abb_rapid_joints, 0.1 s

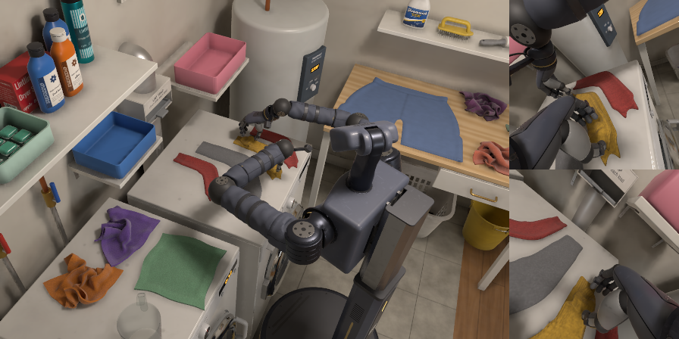R joints 67 44 -65 87 59 -57 21, 669 -214 902, 9 4 -100, 94 34 10, 42, tips 15 18 124, 21 75 125, 4 75 125, -12 76 122, -28 78 109. L joints 83 3 -93 97 47 -67 64, 477 -169 895, 4 -3 -100, -79 62 -5, 42, tips 15 -19 124, 21 -75 125, 4 -76 125, -13 -76 122, -28 -78 109. Torso joints 641. Base. Camera -315 944 2224, 44 -55 -71, -74 -67 6
T_ROB_R: MoveAbsJ [67.1,44.4,-64.8,86.6,59.2,-56.9,21.0], vmax, fine, tool0;
T_ROB_R: g_MoveTo 42.0;
T_ROB_R: Set_thumb [15.2,18.2,124.0];
T_ROB_R: Set_index [21.3,75.0,125.3];
T_ROB_R: Set_middle [4.3,75.3,125.1];
T_ROB_R: Set_ring [-12.5,75.9,121.6];
T_ROB_R: Set_little [-27.9,77.6,109.2];
T_ROB_L: MoveAbsJ [82.7,3.1,-92.6,96.8,47.1,-67.3,63.8], vmax, fine, tool0;
T_ROB_L: g_MoveTo 41.7;
T_ROB_L: Set_thumb [14.8,-18.7,123.9];
T_ROB_L: Set_index [21.0,-75.2,125.0];
T_ROB_L: Set_middle [3.9,-75.6,124.9];
T_ROB_L: Set_ring [-12.8,-76.1,121.6];
T_ROB_L: Set_little [-27.8,-78.0,109.2];
Set_torso [640.6];
Set_base [0.0,0.0,0.0];

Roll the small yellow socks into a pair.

T_ROB_R: MoveAbsJ [65.2,48.1,-63.5,89.8,59.5,-53.2,19.8], vmax, fine, tool0;
T_ROB_R: g_MoveTo 42.4;
T_ROB_R: Set_thumb [15.1,18.1,123.9];
T_ROB_R: Set_index [21.2,74.3,125.3];
T_ROB_R: Set_middle [4.3,74.9,125.1];
T_ROB_R: Set_ring [-12.5,75.4,121.6];
T_ROB_R: Set_little [-27.8,77.2,109.2];
T_ROB_L: MoveAbsJ [82.8,3.8,-92.3,98.2,46.7,-67.7,64.4], vmax, fine, tool0;
T_ROB_L: g_MoveTo 41.9;
T_ROB_L: Set_thumb [14.9,-18.7,123.9];
T_ROB_L: Set_index [21.0,-74.6,125.0];
T_ROB_L: Set_middle [3.9,-75.1,124.9];
T_ROB_L: Set_ring [-12.7,-75.5,121.6];
T_ROB_L: Set_little [-27.8,-77.6,109.2];
